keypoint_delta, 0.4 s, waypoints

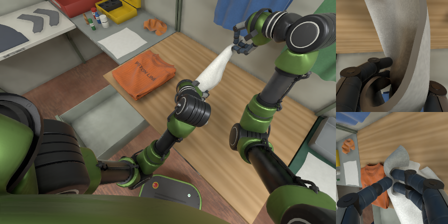R 248 340 476, -10 82 57, 58 51 -63, 0, tips 0 -8 142, 12 8 145, -12 8 145. L 131 485 381, 50 65 56, -66 -13 74, 0, tips 0 7 142, 12 -8 145, -12 -7 144. Base. Head 15 60. Camera 1557, 0 87 50, 100 0 0

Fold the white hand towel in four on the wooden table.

R486493533496496505496497506t500516492i500486494m500486494 L460444514479503511480506513t500485492i500514494m500511495 E500500
